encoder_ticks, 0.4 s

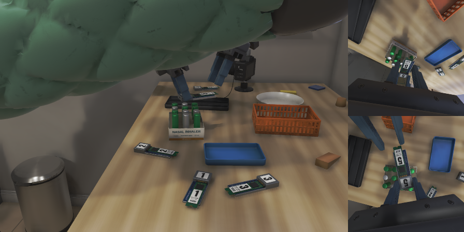R joints 111 34 -102 121 -96 83 -84, 683 -37 125, 34 -6 -94, -16 -99 0, 34. L joints 104 18 -98 80 123 -102 56, 781 -43 152, -40 5 -91, -12 -99 0, 32. Torso joints 467. Base. Camera 326 -696 359, 41 83 -37, 89 -45 -2
3308,2430,885,3421,953,2991,1092,34,3228,2248,931,2960,3446,890,2690,32,467,0,0,2048

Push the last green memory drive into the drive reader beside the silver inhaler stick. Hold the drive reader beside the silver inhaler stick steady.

3310,2402,876,3377,972,3033,1233,24,3244,2334,911,2944,3490,937,2851,32,466,0,0,2048
